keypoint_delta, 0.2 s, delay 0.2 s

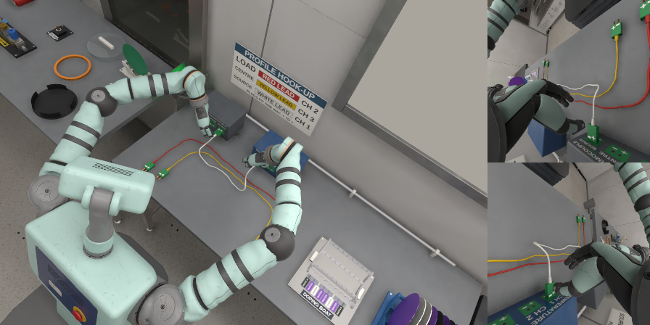R 171 993 598, 18 92 34, -98 16 9, 38, tips 13 14 104, 17 65 105, 4 65 105. L -12 993 744, 28 93 24, -25 -17 95, 39, tips 13 -14 104, 18 -65 106, 4 -65 105. Base. Camera 1900, 10 85 52, 99 -12 0

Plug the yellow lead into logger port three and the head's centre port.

R496493464496492522509503491t500500500i500500500m500500500 L476494480524491501492501509t500500501i500500500m500500500 B500500500
